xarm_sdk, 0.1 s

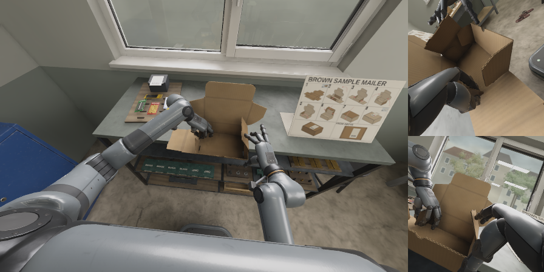R 451 -148 961, 61 32 -72, 77 -4 64, 96, tips 18 -26 116, 28 100 125, 6 100 125, -22 147 94. L 562 75 884, 15 11 -98, 5 99 12, 21, tips 18 -48 119, 25 -62 122, 6 -109 124, -17 -92 121. Base. Head 5 52. Camera 121 9 1444, 62 5 -79, 9 -100 0
right.set_servo_cartesian([451.2, -147.9, 961.0, 138.4, -16.0, 100.6])
right.set_gripper_position(850)
right.move_thumb(18.2, -25.6, 116.5)
right.move_index(28.5, 100.3, 125.3)
right.move_middle(5.6, 100.2, 124.5)
right.move_ring(-22.2, 146.9, 94.2)
left.set_servo_cartesian([562.4, 75.4, 883.8, 173.3, 8.2, 176.4])
left.set_gripper_position(186)
left.move_thumb(18.0, -47.5, 119.4)
left.move_index(24.9, -61.5, 122.2)
left.move_middle(5.6, -108.5, 123.7)
left.move_ring(-16.6, -91.6, 120.8)
base.move(0.0, 0.0, 0.0)
head.move(5.1, 52.0)

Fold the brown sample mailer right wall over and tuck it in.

right.set_servo_cartesian([480.4, -136.1, 954.2, 142.2, -14.4, 103.1])
right.set_gripper_position(846)
right.move_thumb(18.2, -26.4, 116.5)
right.move_index(28.5, 100.3, 124.3)
right.move_middle(5.6, 99.5, 124.0)
right.move_ring(-21.7, 146.7, 94.3)
left.set_servo_cartesian([560.7, 78.3, 871.4, 170.7, 6.8, 175.6])
left.set_gripper_position(51)
left.move_thumb(20.4, -59.0, 113.8)
left.move_index(23.9, -50.3, 117.6)
left.move_middle(5.6, -102.3, 125.8)
left.move_ring(-17.0, -91.6, 120.7)
